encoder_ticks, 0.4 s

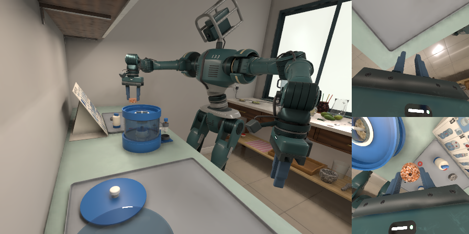R joints 84 33 -80 84 -95 96 7, 524 -164 221, 0 0 -100, 68 -73 -1, 47. L joints 96 61 -121 43 -69 74 -77, 482 614 152, 0 0 -100, -82 -57 0, 25. Torso joints 432. Base. Camera 920 743 407, -59 -75 -28, -79 60 6
3001,2426,1135,3008,962,3138,2131,47,3135,2738,673,2538,1267,2896,1175,25,432,0,0,2048

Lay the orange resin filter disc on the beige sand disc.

3027,2251,1134,2882,962,3146,2187,38,3134,2738,673,2538,1268,2895,1174,25,432,0,0,2048
